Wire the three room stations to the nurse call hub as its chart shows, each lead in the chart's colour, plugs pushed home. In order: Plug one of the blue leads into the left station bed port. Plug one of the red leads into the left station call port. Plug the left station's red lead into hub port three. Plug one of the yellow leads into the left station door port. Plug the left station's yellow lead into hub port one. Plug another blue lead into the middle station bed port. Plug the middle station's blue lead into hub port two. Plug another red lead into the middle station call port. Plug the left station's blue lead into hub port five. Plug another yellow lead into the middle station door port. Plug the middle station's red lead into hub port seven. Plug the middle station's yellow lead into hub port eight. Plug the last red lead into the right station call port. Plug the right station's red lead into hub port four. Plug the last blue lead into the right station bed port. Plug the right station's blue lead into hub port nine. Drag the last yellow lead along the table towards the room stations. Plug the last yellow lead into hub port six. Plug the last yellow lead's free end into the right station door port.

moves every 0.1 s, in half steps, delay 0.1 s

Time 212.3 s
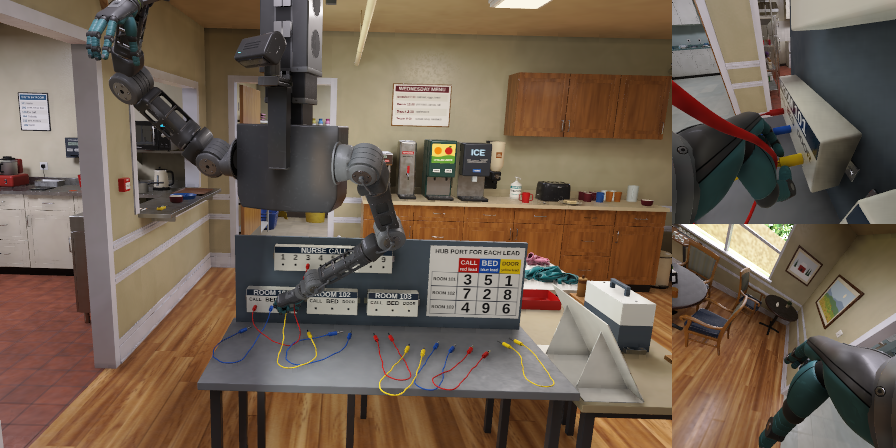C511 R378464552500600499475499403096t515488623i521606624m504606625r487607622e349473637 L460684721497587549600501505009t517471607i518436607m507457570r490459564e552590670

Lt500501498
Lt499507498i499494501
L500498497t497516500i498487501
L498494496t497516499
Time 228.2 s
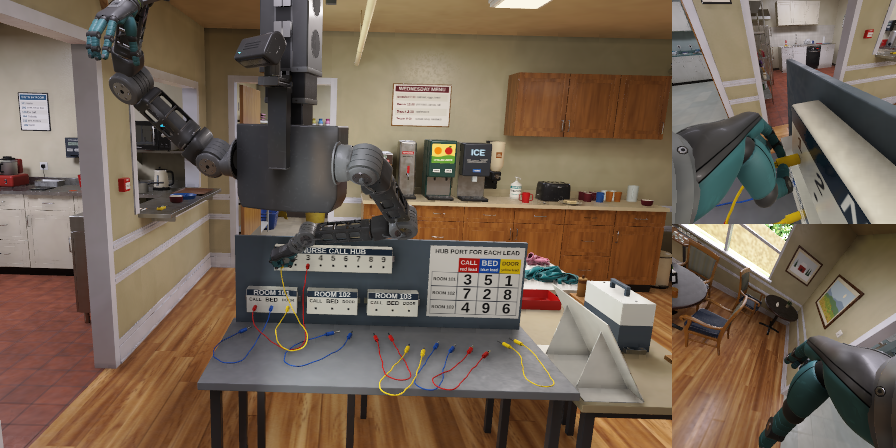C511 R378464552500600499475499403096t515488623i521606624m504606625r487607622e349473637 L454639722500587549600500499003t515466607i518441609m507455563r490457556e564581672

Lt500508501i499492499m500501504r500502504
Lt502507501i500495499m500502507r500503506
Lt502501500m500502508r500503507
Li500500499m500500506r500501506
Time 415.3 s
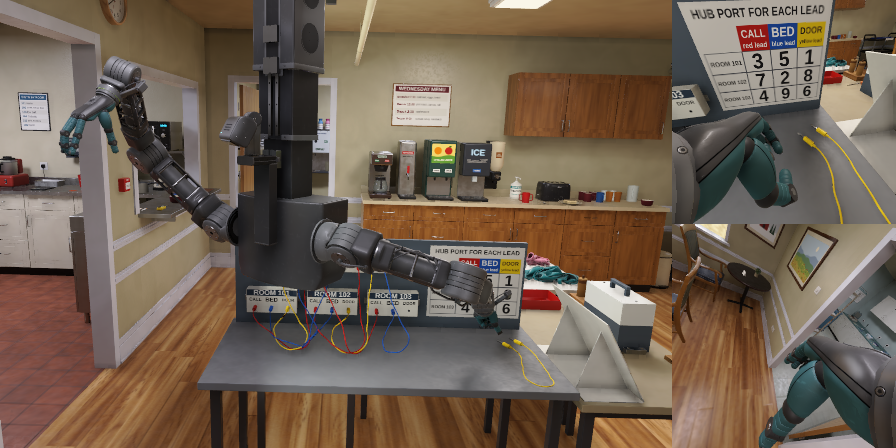C511 R352518567500600499446499416096t515488623i521606624m504606625r487607622e351527657 L652675660549587503507500400015t517474606i517432607m507456574r490460566e589598560

L577554470500536500500e496548530
L569554476500534500500e497550539
L565554484500528497500
L564556488498526499500
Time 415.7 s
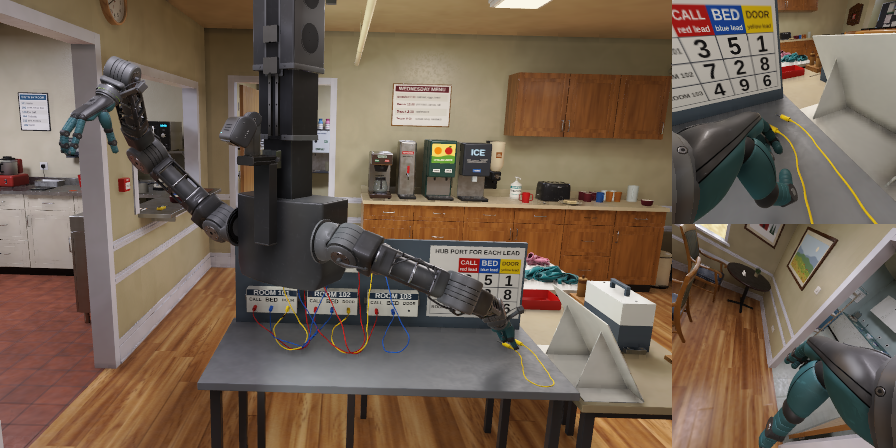C511 R352518567500600499446499416096t515488623i521606624m504606625r487607622e351527657 L669687653548587491481500402015t517474606i517432607m507456574r490460566e589610568

L562556491498524499500
L552552494500522500500
L538550495500516500500
L523540498498510499500
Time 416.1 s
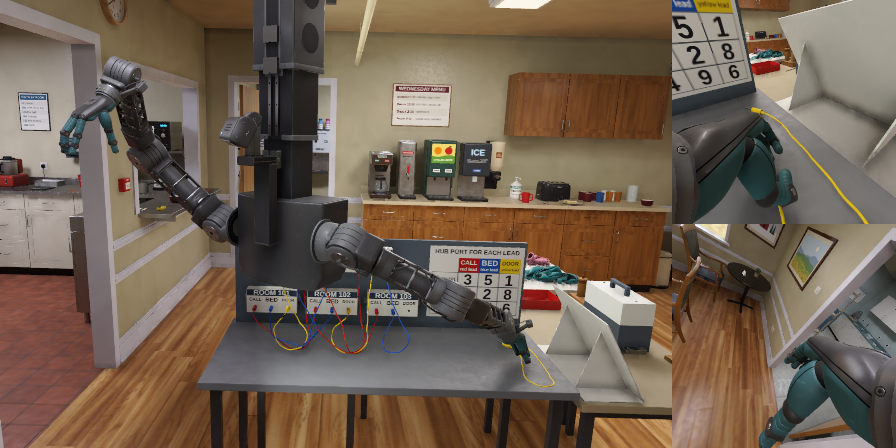C511 R352518567500600499446499416096t515488623i521606624m504606625r487607622e351527657 L679697650546587484467500406015t517474606i517432607m507456574r490460566e588617578

L510532500
L502526501
L500524500
L500516500
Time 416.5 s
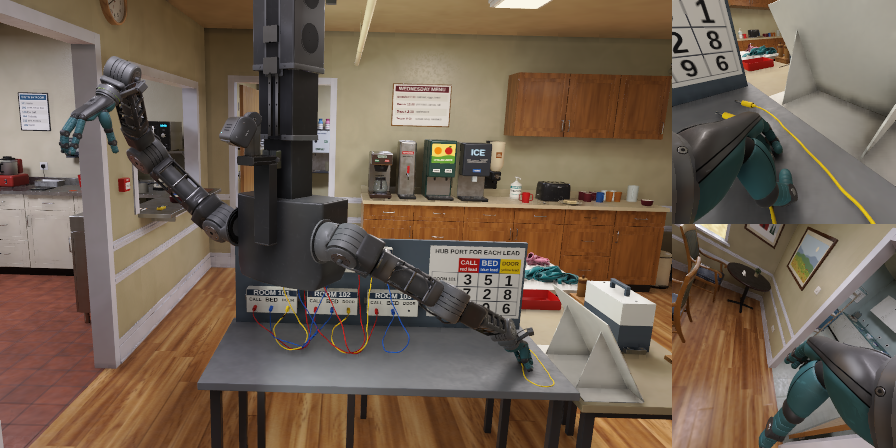C511 R352518567500600499446499416096t515488623i521606624m504606625r487607622e351527657 L680704650546587482464499407015t517474606i517432607m507456574r490460566e586621585

L498508499500500500500t500500501
hold
Lt500501502i499499502
hold
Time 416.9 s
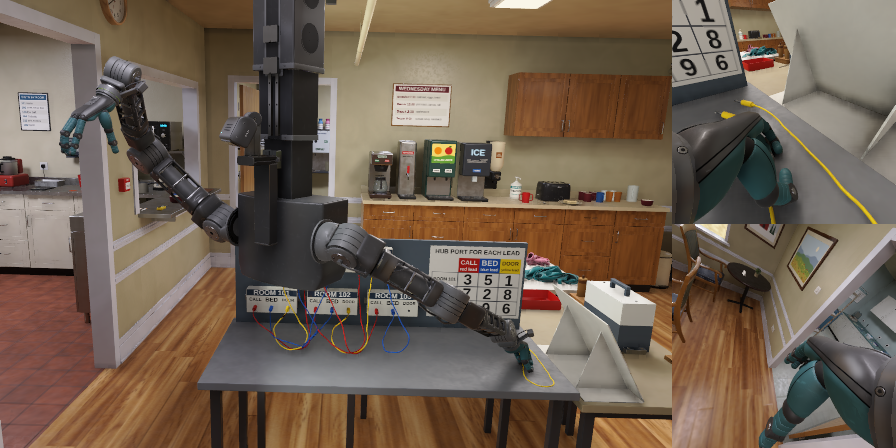C511 R352518567500600499446499416096t515488623i521606624m504606625r487607622e351527657 L681704650547587482464500407014t517473606i518433607m507456574r490460566e586622586

hold
Li500498501
L497510497
Li499497501
Lt499502501
Li499497502
L488508498
L478506498i499497502
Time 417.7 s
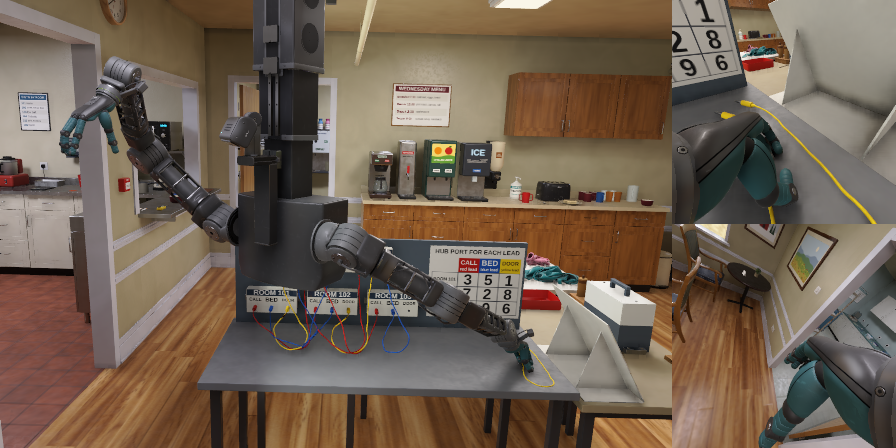C511 R352518567500600499446499416096t515488623i521606624m504606625r487607622e351527657 L681704651547587482464500407014t517474606i517433607m507456574r490460566e586622587

L463506498499496502500t499501501
L450508498500492500500
L446508497500490500500
L443508497499490502500
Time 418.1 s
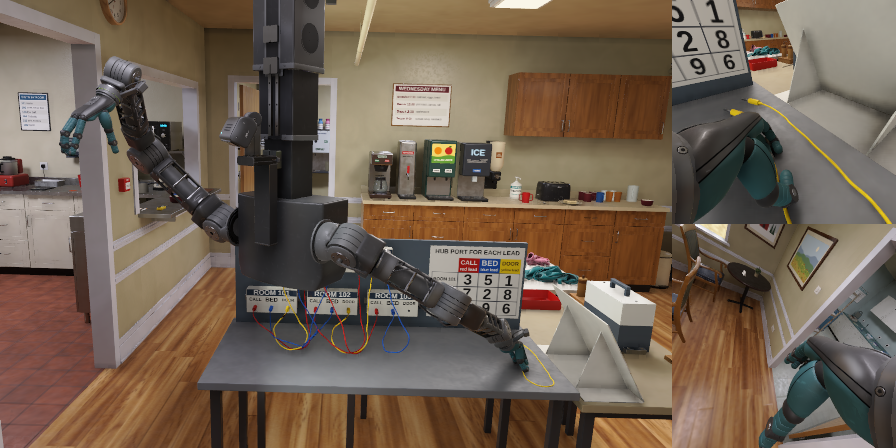C511 R352518567500600500446499416096t515488623i521606624m504606625r487607622e351527657 L676704651547587483467500406016t517475607i517431608m507456574r490460566e586621580

L432508498499488502500
L422508498499486502500t499500500
L417508497499484502500e500476453
L417510497500484503500i499500501e500474459
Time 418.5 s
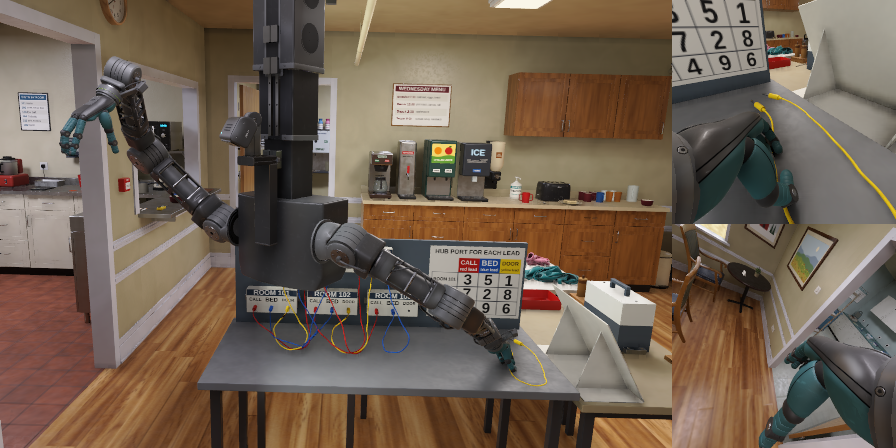C511 R352518567500600500446499416096t515488623i521606624m504606625r487607622e351527657 L663704651548587487475500403016t517475607i517431608m507456574r490460566e585619570

L417510497502484501500e498480462
L414508497499484502500e495484465
L414508497499484502500t499500500i499499500e497482469
L414508497499486502500i500499500e498484475
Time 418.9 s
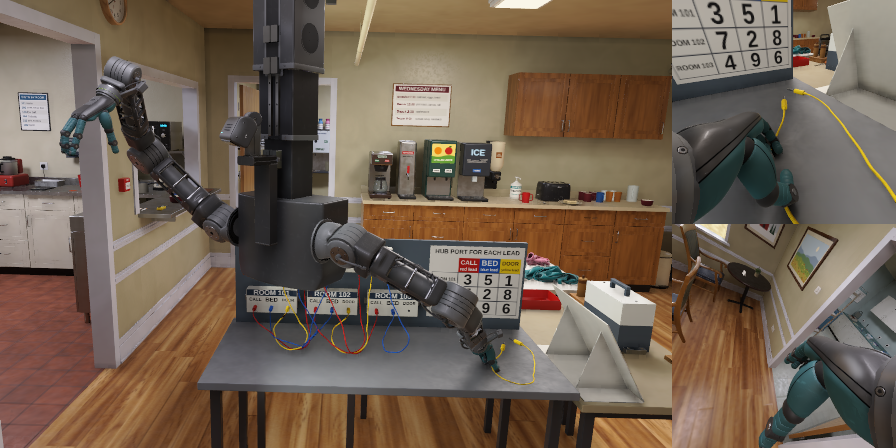C511 R352518567500600500446499416096t515488623i521606624m504606625r487607622e351527657 L648704650549587493485500401015t517474607i517432608m507456574r490460566e585615562

L416508498499486502500e495490475
L415506500499486502500e497488479
L415506500500484500500e498486483
L416506498500484500500i499499501
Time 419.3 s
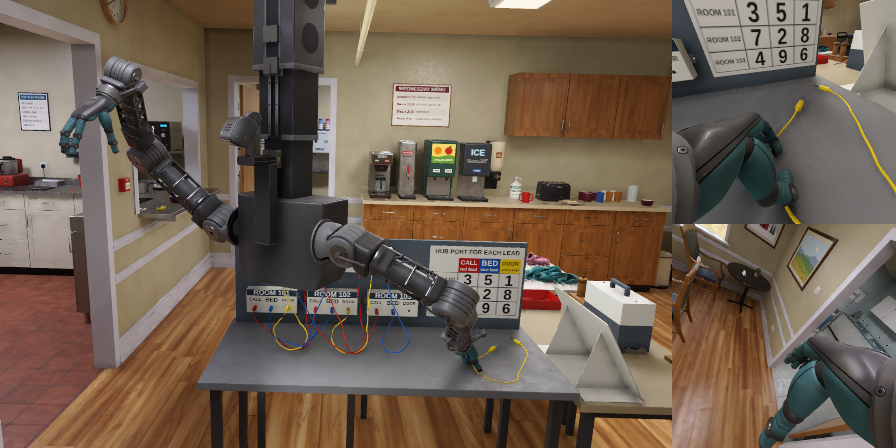C511 R352518567500600500446499416096t515488623i521606624m504606625r487607622e351527657 L632704651550587497495500400015t518474606i517432608m507456574r490460566e584612557

L416506498500486503500
L422504498500486503500t498501500
L444504498
L473506498500496500500
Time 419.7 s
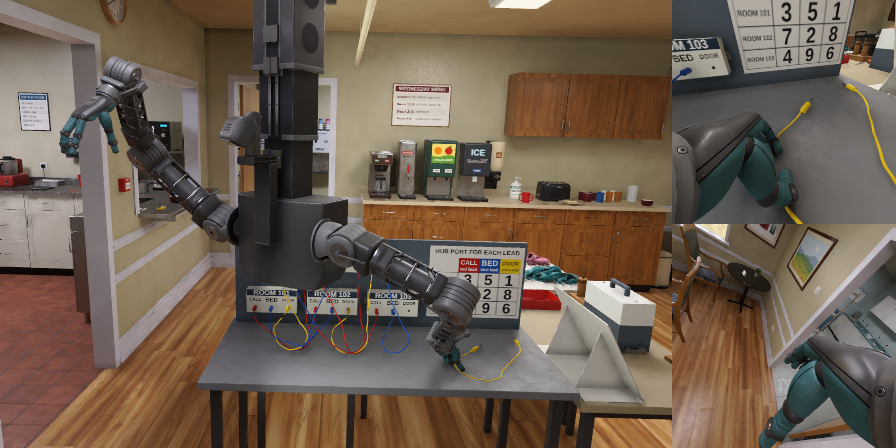C511 R352518567500600500446499416096t515488623i521606624m504606625r487607622e351527657 L616704651549587503506500400015t518474606i517432608m507456574r490460566e584609554

hold
hold
hold
hold
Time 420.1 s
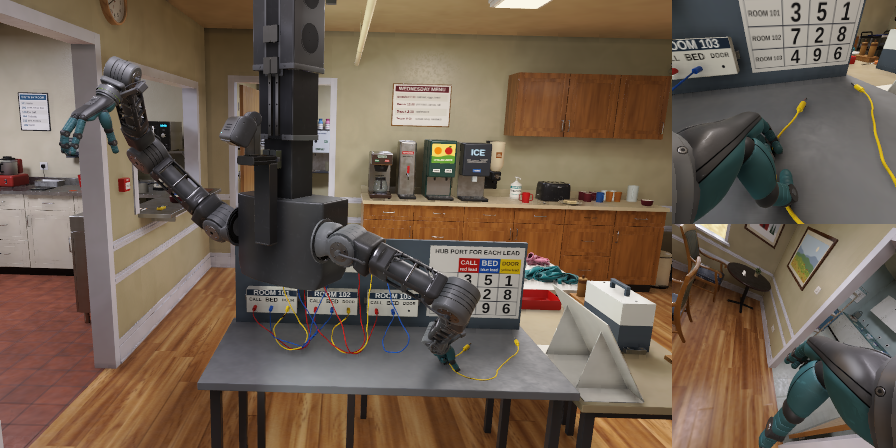C511 R352518567500600499446499416096t515488623i521606624m504606625r487607622e351527657 L614704651550587504507500400015t517474606i517432608m507456574r490460566e584609554

hold
L504498501
L514490501500500500500
L523472506i499500500
L525458513t501500500i500501499
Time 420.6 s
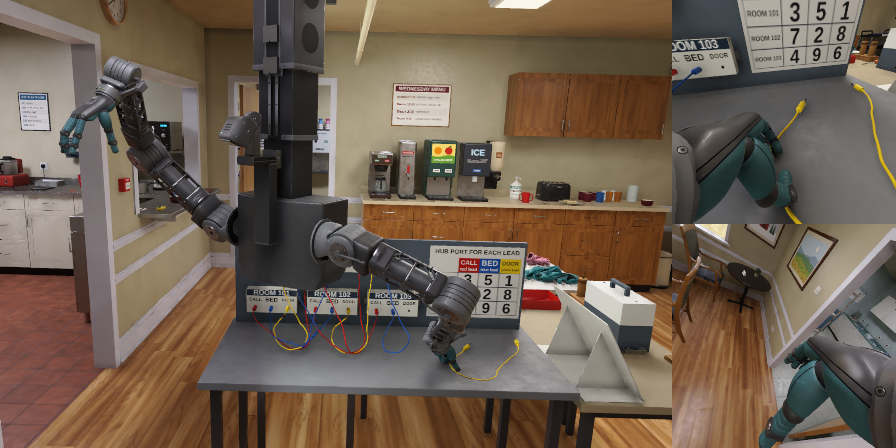C511 R351518567499600499446499416096t515488623i521606624m504606625r487607622e351527657 L615703651549587504507500400016t516475606i517431608m507456574r490460566e584608554

L522460521500490500500
L514474524500480500500
L512484526500470500500
L508492528500466500500
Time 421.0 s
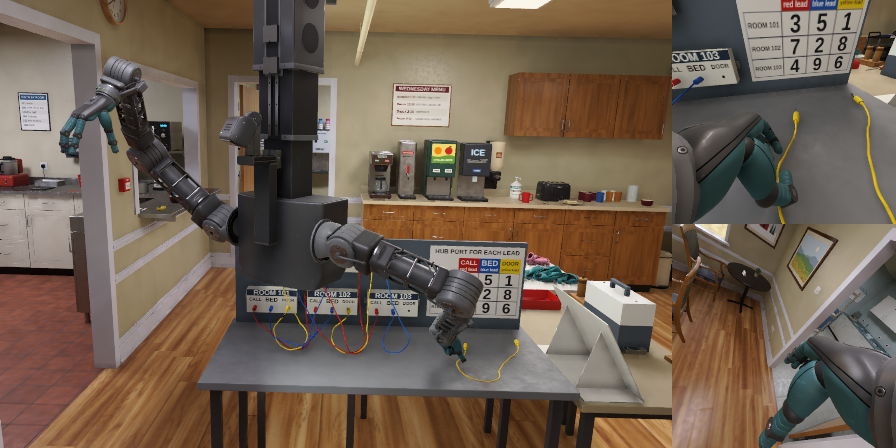C511 R352518567500600499446499416096t515488623i521606624m504606625r487607622e351527657 L619696655549587507514500401016t517475606i517432608m507456574r490460566e586604555

L508496525500470500500
L506496518500478500500
L501498514499480502500
L501500514499482502500e514480524
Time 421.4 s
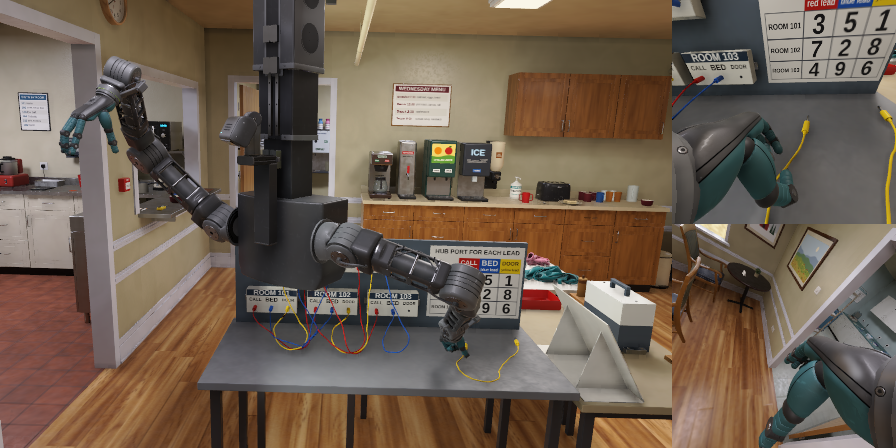C511 R352518567500600499446499416096t515488623i521606624m504606625r487607622e351527657 L621695660547587517535500406016t517475606i517432608m507456574r490460566e589599559

L506498515500486500500e515476526
L505500507500490500500e512478523
Le507484514
hold
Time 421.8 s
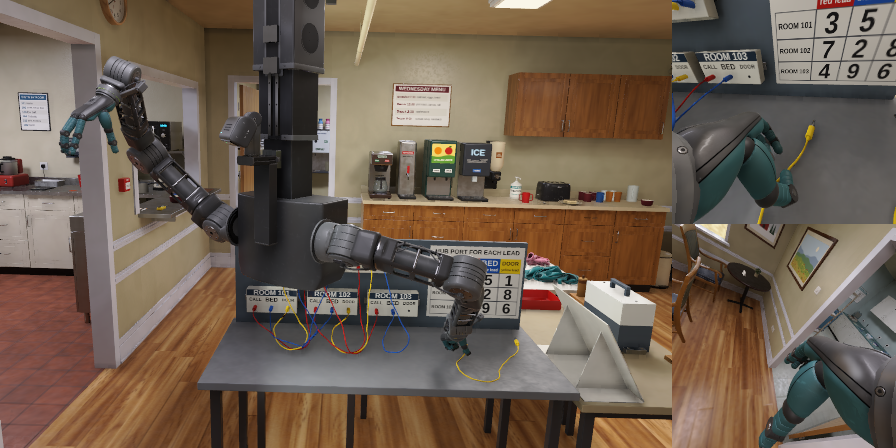C511 R352518567500600499446499416096t515488623i521606624m504606625r487607622e351527657 L622694663545587521542500409016t517475606i517432608m507456574r490460566e591596563

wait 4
Re500500500 Le497506495
Re500500500 Le495510491
Re500500500 Le493516486
Re500500500 Le490520484
Re500500500 Le488526480
Re500500500 Le486530476
Re499500502 Le483536473
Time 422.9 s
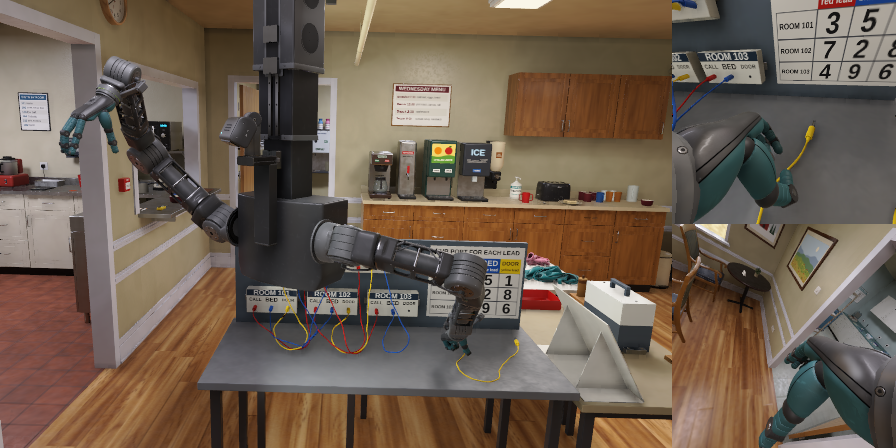C511 R352518567499600499446499416096t515488623i521606624m504606625r487607622e351527657 L621694662545587521543500410016t517475606i517432608m507456574r490460566e591595564

Le480544468
L501502498500498500500
L508498506500490500500
L509496518500484500500
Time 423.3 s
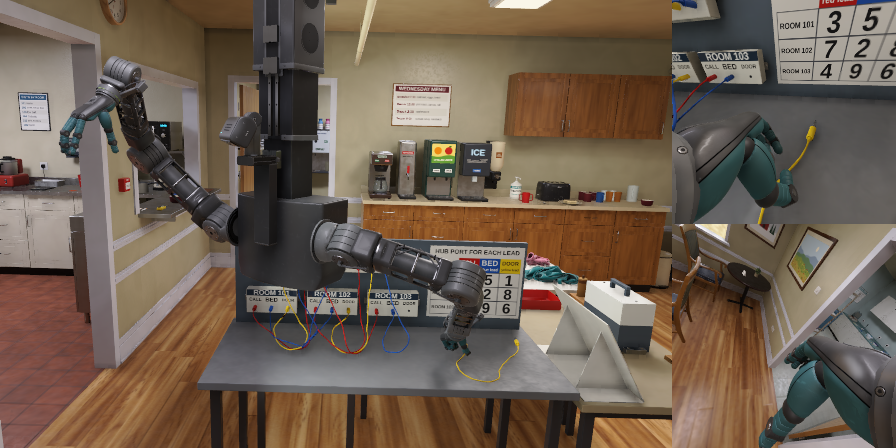C511 R352518567499600500446499416096t515488623i521606624m504606625r487607622e351527657 L621695663545587521544500410016t517475606i517432608m507456574r490460566e589600560

L508494525503482500500
L507496526500478500500e500518516
L507496532500472500500e501524524
L512492539500468500500
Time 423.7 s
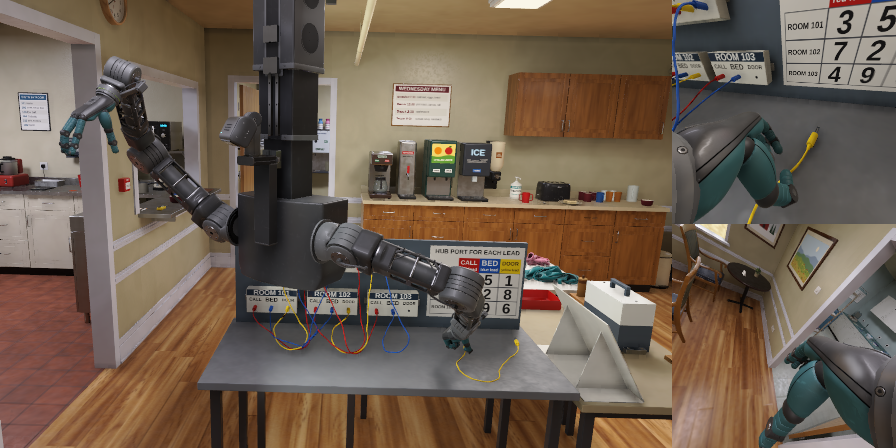C511 R351518567499600499446499416096t515488623i521606624m504606625r487607622e351527657 L623694668541587528556500417016t517475606i517432608m507456574r490460566e589605563

L512496539502466501500
L512496539500466500500
L512496539500466500500
L510496532500474500500
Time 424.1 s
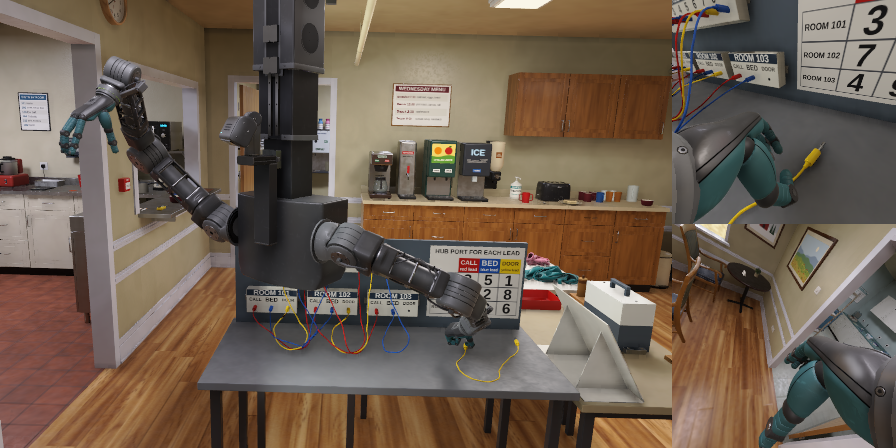C511 R352518567500600499446499416096t515488623i521606624m504606625r487607622e351527657 L625693675534587536572500431016t517475606i517432608m507456574r490460566e589610569

L506498518500486500500
hold
hold
hold
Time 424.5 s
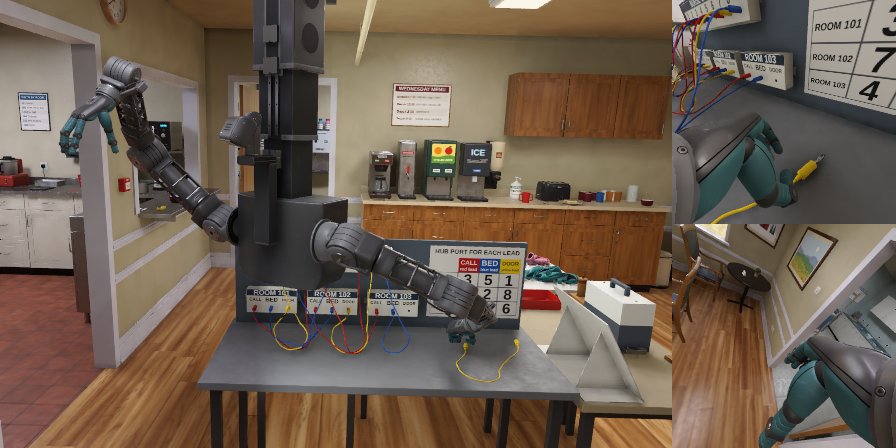C511 R352518567500600499446499416096t515488623i521606624m504606625r487607622e351527657 L626693679529587540580500441016t517475606i517432608m507456574r490460566e589613575

hold
hold
L513514516
L523528532
L525534539
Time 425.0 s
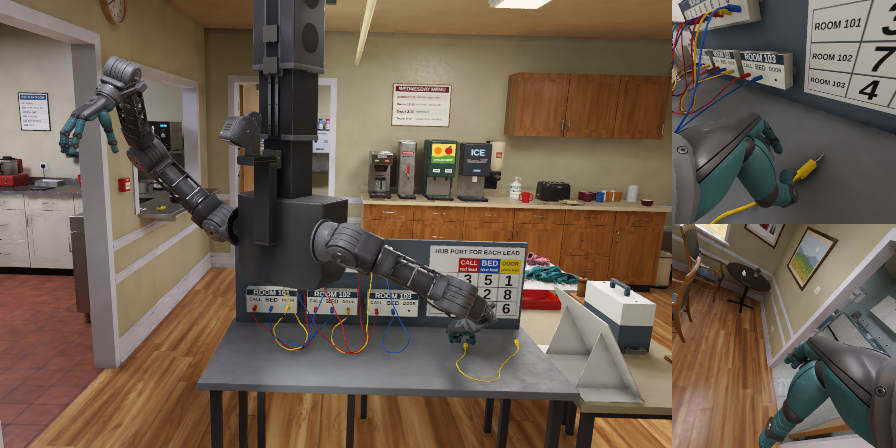C511 R352518567500600499446499416096t515488623i521606624m504606625r487607622e351527657 L627693680529587540580500440016t517475606i517432608m507456574r490460566e589614576

L521532531
L517528517
L508524509
L503522505
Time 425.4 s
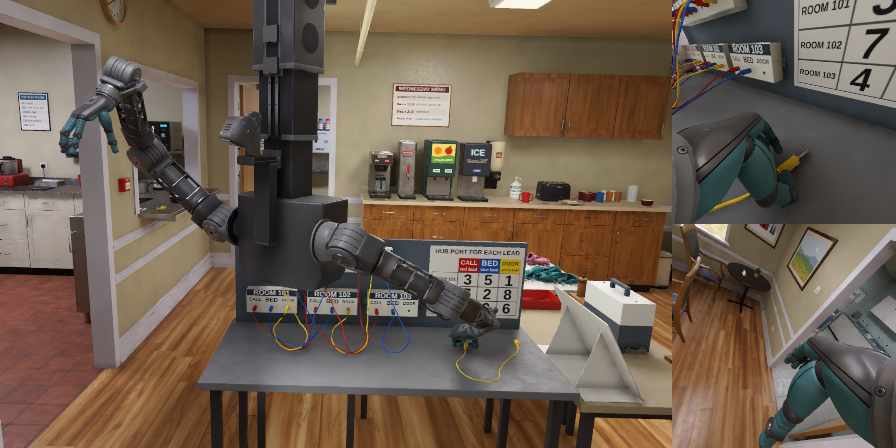C511 R352518567500600499446499416096t515488623i521606624m504606625r487607622e351527657 L632701686529587540580500440016t517475606i517432608m507456574r490460566e586621589

L500522503
L502514501
hold
hold
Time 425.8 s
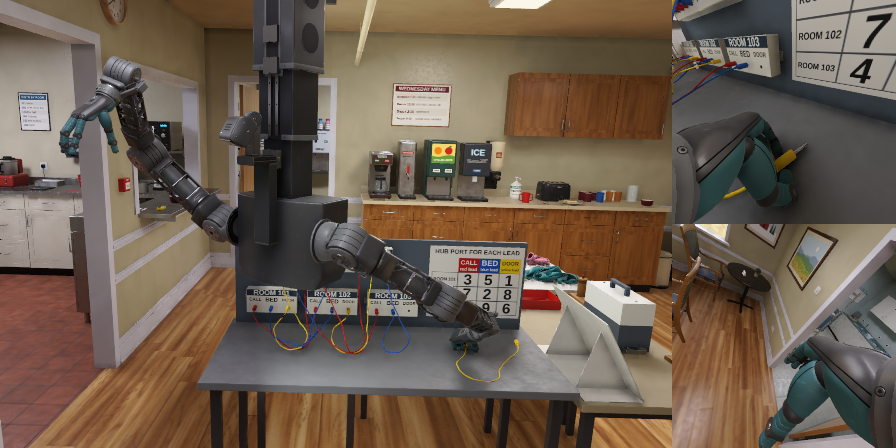C511 R352518567500600499446499416096t515488623i521606624m504606625r487607622e351527657 L632704687529587540580500440015t517474606i517432608m507456574r490460566e585622591

hold
Lt500500501
Lt500498500i500502500
L501500498t500493498i501507497m500500497r500500498
L500500500501500498500t501486495i502513494r500500497
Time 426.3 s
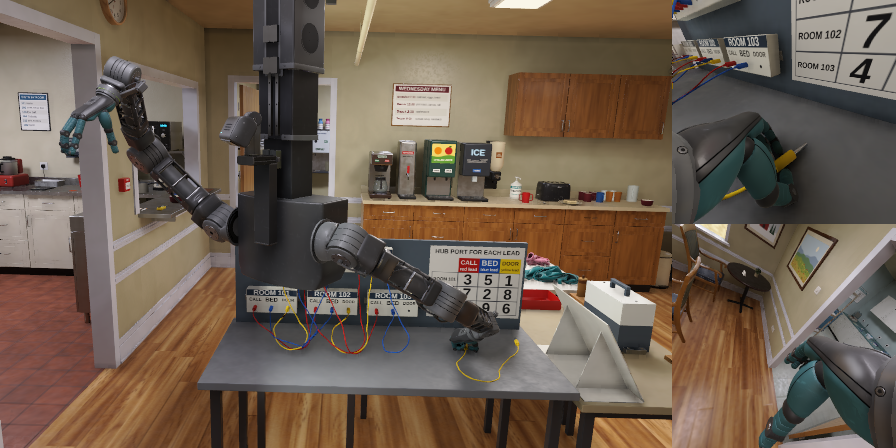C511 R352518567500600499446499416096t515488623i521606624m504606625r487607622e351527657 L632704687530587540580500440015t517474606i517432607m507456574r490460566e585622591

L500498500t502480491i504518490m500500497r500500497
Lt502482492i503515492m500500497r500500497
Lt502487495i501512495m500500497r500500497
Lt502492497i498509497m500500497r500500497
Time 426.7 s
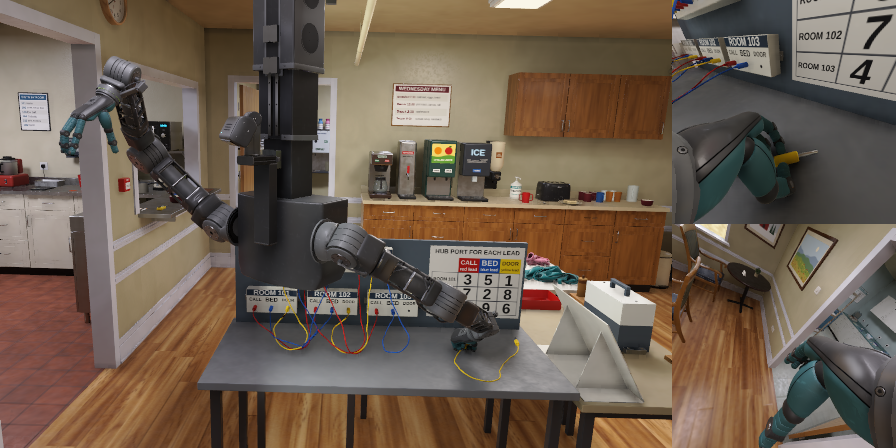C511 R352518567499600499446499416096t515488623i521606624m504606625r487607622e351527657 L632704687530586540580500440002t517465604i522440605m507456571r490460562e585622590

Lt502497498i500506498m500500497r500500497
Li500506497m500500497r500499497
Lt502492497i501509496m500500497
Lm500500497r500499498
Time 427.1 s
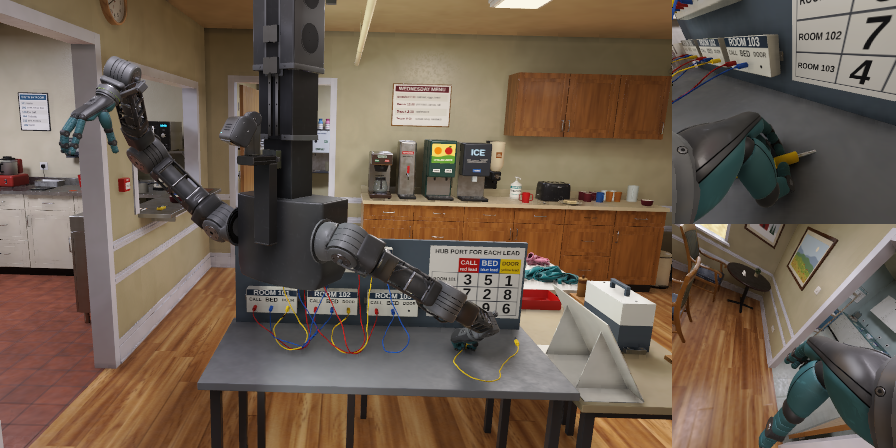C511 R352518567499600499446499416096t515488623i521606624m504606625r487607622e351527657 L632703687530586540580500440002t518465605i519440606m507456567r490460558e585622590

Lt501491497m500500497r500499499
L497492500i501509496m500499498
L494474501r499499499
L484452500500496500500r499499499
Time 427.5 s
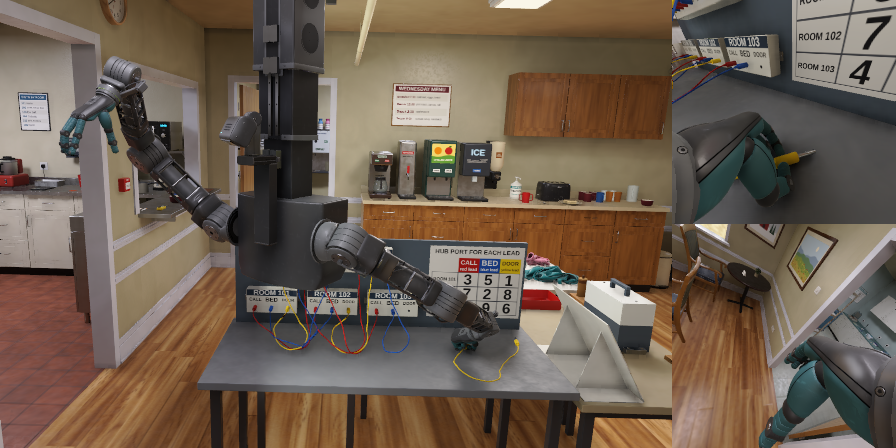C511 R352518567499600500446499416096t515488623i521606624m504606625r487607622e351527657 L632703687530587540580500440002t518465605i519440607m507456563r490458557e586622590

L468436497500490500500
L451430496500484500500
L442430499499484502500
L438426503499482502500t502489494i503512493
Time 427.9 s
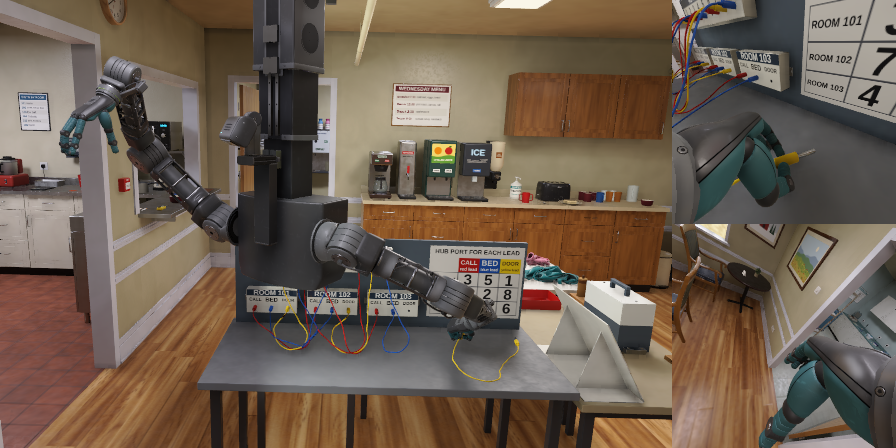C511 R352518567499600500446499416096t515488623i521606624m504606625r487607622e351527657 L626692687528586542584499445002t518465606i518440607m507455563r489457556e589615582

L434422511500480500500t502487493i503514492
L432420514502480501500t502489494i502512493
L426420517502480501500t502487493i501514491
L427418520500480500500t502489495i502512493r500499500
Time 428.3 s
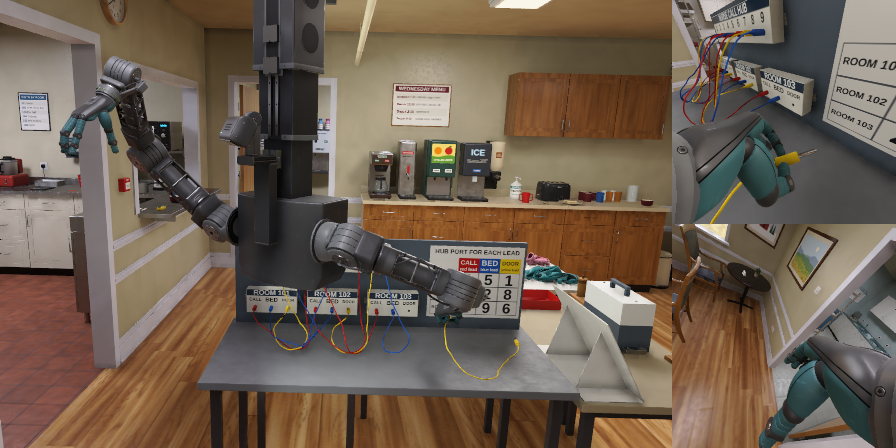C511 R352518567499600500446499416096t515488623i521606624m504606625r487607622e351527657 L612676688522587545590500456002t518465606i519441607m507455563r489457556e591608575

L427418520500480500500t502490495i501511493m500500499
L428418521499480502500t501491496i501510494
L427420520499478502500e504492508
L425420522500478500500
